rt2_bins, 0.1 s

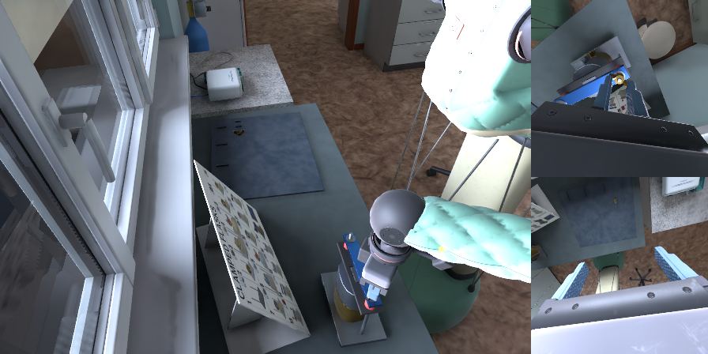R 633 -332 609, 0 0 -100, 0 -100 0, 110. L 547 501 226, 0 0 -100, 67 74 0, 24. Camera 792 831 882, -9 -72 -69, -99 17 -4

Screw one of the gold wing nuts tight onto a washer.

0 128 128 128 128 128 128 0 128 128 128 127 128 171 200
